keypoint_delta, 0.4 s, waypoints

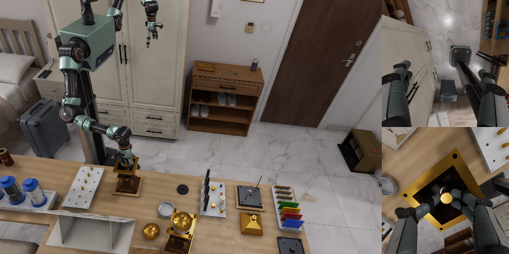R -262 1169 930, 0 100 -1, -80 0 60, 20, tips 0 -19 146, 12 18 147, -12 18 146. L -207 796 1754, 0 100 0, -24 0 -97, 126, tips 0 75 145, 12 -74 147, -12 -74 147. Base. Camera 1377, 6 67 74, 100 -9 0

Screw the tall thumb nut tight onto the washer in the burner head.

R500501499471499504526499497t500516493i500489496m500489495 L500500500499500500499500500 B500500500
